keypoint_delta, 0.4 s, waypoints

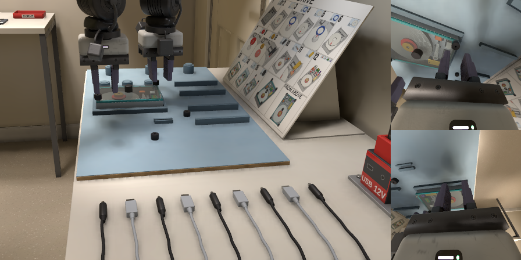R -179 262 820, 0 100 0, -97 0 -25, 26. L -75 273 953, 0 100 0, 93 0 36, 25. Base. Camera 347, 1 40 92, 100 -3 0

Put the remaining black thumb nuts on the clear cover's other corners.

R547503439484500523514500477 L521502466480499525524500477 B500500500
